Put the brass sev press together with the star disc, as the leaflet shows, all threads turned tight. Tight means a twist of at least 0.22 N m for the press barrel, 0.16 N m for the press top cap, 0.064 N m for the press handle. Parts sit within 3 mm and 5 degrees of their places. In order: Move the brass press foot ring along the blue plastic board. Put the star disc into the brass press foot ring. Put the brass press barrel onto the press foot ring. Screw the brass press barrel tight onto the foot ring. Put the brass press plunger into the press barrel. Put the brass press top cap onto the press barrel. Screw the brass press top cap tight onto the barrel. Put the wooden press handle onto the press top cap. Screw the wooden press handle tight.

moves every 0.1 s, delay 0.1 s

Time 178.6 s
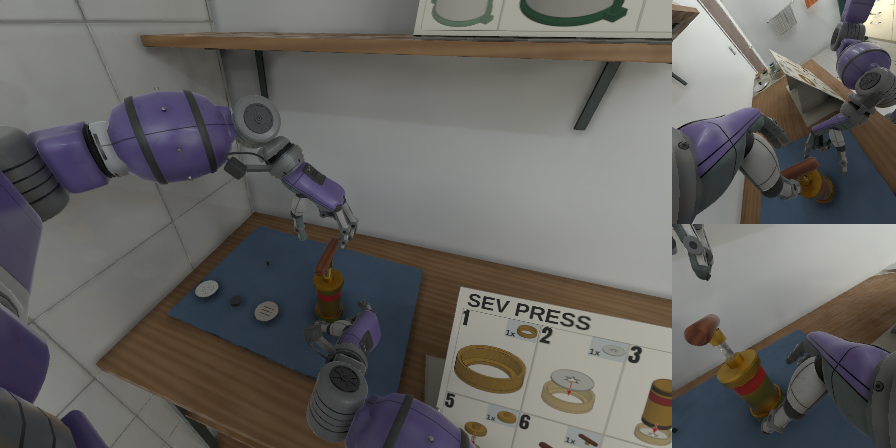C536 R504619336461556573588499548061t515495624i515598625m507544573r490540565e560596243 L492576345500600500402500519060t514491624i524416625m507416626r490459565e407532312

R506475488e511497499 L488488481
R505482492 L492492487
R502490496 L496496493
R500497499
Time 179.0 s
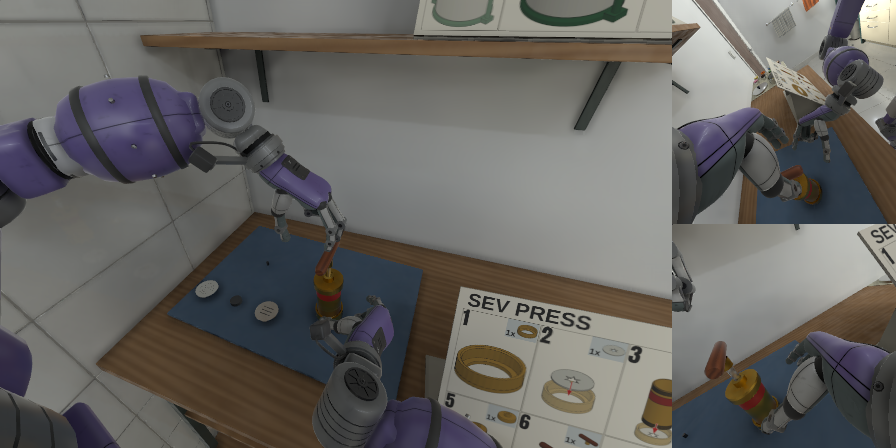C536 R507609331461556573588499548061t515495624i515598625m507543574r490540566e564595242 L487572338500600500402500519060t515491624i524416625m507416626r490460566e402531307

hold
hold
L500500500
Rm500500501
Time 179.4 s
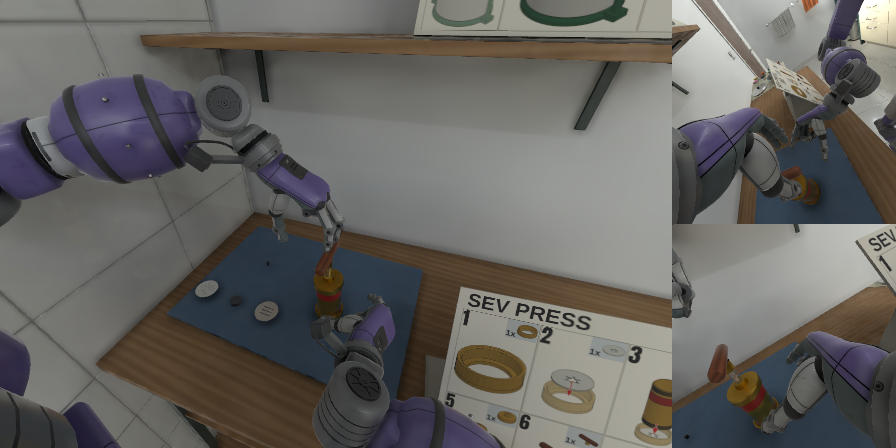C536 R506609331461556573588499548061t515495624i515598625m507543574r490540566e564595242 L487572338500600500402500519060t515491624i524416625m507416626r490460566e402531307

hold
hold
hold
hold
